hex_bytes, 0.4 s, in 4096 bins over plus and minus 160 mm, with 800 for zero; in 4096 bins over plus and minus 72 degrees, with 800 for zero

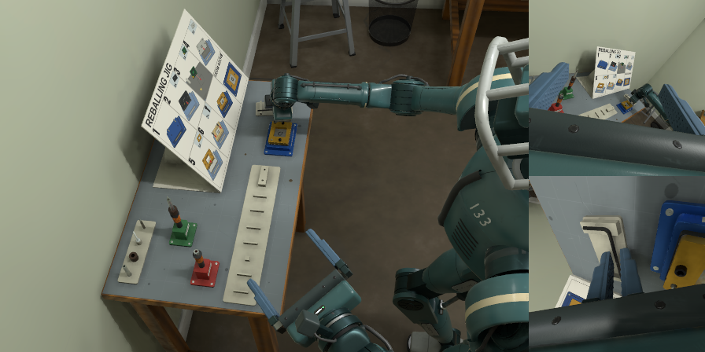R -70 1214 1085, -16 86 49, 3 49 -87, 10. L -40 794 390, -54 7 84, 79 -30 53, 110. Base. Camera 1240, -7 82 57, 100 9 0

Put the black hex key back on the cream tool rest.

94374D5A777F79482AB9D800800800800800800000800800800
